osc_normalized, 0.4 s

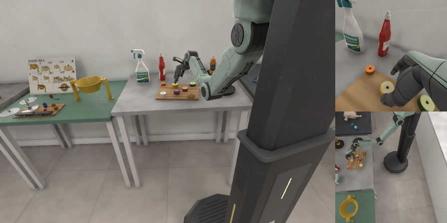R 817 21 85, 12 39 -91, 95 -31 0, 42, tips 19 14 149, 20 98 150, 8 52 90, -13 49 80. Base. Camera -409 429 620, 81 -21 -54, -30 -95 -7

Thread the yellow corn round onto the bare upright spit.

[0.007, 0.001, -0.057, 0.000, 0.000, 0.000, 0.28, 0.000, 0.000, 0.000, 0.000, 0.000, 0.000, 0.000, 0.000, 0.000, 0.000, -0.007, 0.000, 0.000, 0.000, 0.000]
